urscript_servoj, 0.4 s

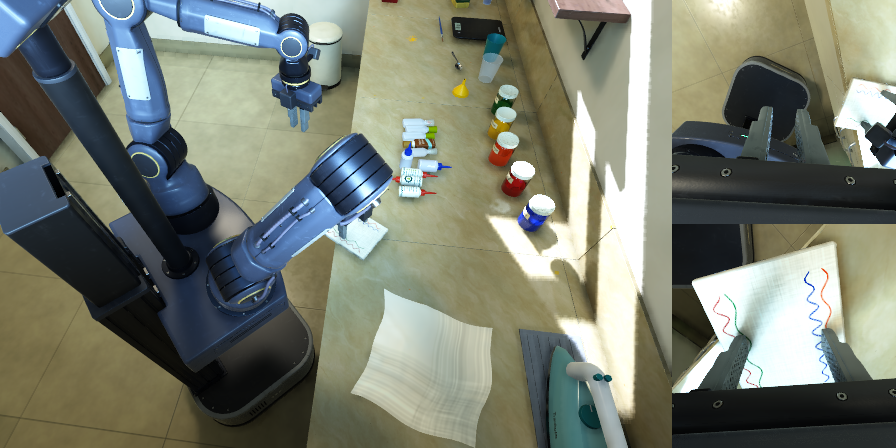R joints 7 29 19 119 -43 45 -51, 386 -171 864, 0 0 -100, 100 9 0, 70. L joints -46 19 -13 97 -13 76 57, 380 51 1065, 0 0 -100, 34 -94 0, 22. Torso joints 487. Camera -21 -589 1706, 36 44 -82, 79 -62 2
servoj([0.1261, 0.5097, 0.3245, 2.0806, -0.7497, 0.7880, -0.8973]) # right
rq_move(93) # right
servoj([-0.7955, 0.3359, -0.2244, 1.6896, -0.2223, 1.3230, 1.0016]) # left
rq_move(205) # left
set_torso([0.487])

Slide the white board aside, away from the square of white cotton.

servoj([0.1091, 0.5227, 0.3356, 2.0972, -0.7701, 0.7801, -0.9179]) # right
servoj([-0.7955, 0.3350, -0.2245, 1.6892, -0.2223, 1.3240, 1.0015]) # left
